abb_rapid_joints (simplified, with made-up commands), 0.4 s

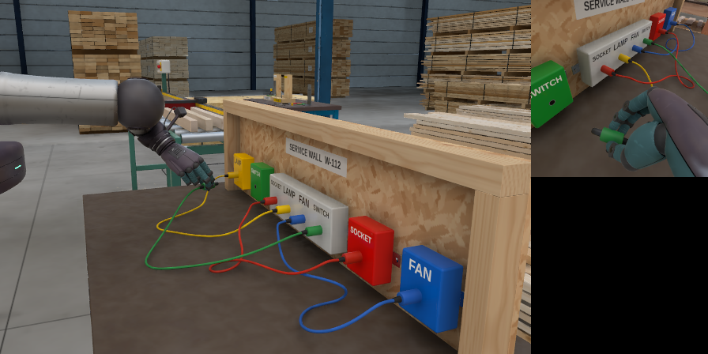R joints -13 94 78 88 45 -104 -15, 502 394 100, 44 30 -85, 60 -80 3, 13, tips 15 31 124, 23 58 125, 6 59 126, -10 43 56, -22 42 51. Torso joints 766. Base. Camera 602 -849 412, 5 97 -23, 100 -5 0
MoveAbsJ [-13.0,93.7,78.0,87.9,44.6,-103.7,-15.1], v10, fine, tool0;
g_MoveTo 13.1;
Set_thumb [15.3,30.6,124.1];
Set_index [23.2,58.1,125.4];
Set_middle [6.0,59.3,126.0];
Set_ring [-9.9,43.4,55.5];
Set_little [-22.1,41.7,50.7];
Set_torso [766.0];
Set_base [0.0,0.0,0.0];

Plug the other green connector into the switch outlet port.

MoveAbsJ [-25.4,95.7,79.8,58.8,49.1,-103.1,-13.9], v300, fine, tool0;
g_MoveTo 0.0;
Set_thumb [17.3,54.6,115.6];
Set_index [21.4,46.4,120.7];
Set_middle [5.3,46.4,120.0];
Set_ring [-10.0,42.9,55.6];
Set_little [-21.7,41.5,50.9];
Set_base [0.1,0.1,0.0];
